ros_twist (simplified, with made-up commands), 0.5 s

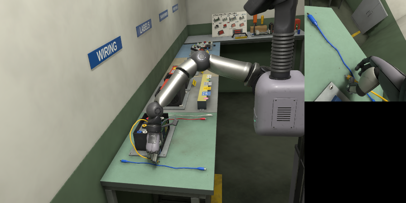R 508 85 876, 5 -20 -98, 2 98 -20, 13, tips 14 22 90, 14 58 91, 5 36 62, -8 33 55. Base. Camera 236 927 1523, 27 -87 -40, -96 -24 -12

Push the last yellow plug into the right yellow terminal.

twist: {linear: {x: 0.014, y: -0.010, z: -0.016}, angular: {x: 0.05, y: -0.01, z: -0.04}}
gripper: {position: 0.013}
thumb: {thumb_x: 0.000, thumb_y: 0.000, thumb_z: 0.000}
index: {index_x: 0.000, index_y: 0.000, index_z: 0.000}
middle: {middle_x: 0.000, middle_y: 0.000, middle_z: 0.000}
ring: {ring_x: 0.000, ring_y: 0.000, ring_z: 0.000}
cmd_vel: {linear: {x: 0.000, y: 0.000}, angular: {z: 0.000}}
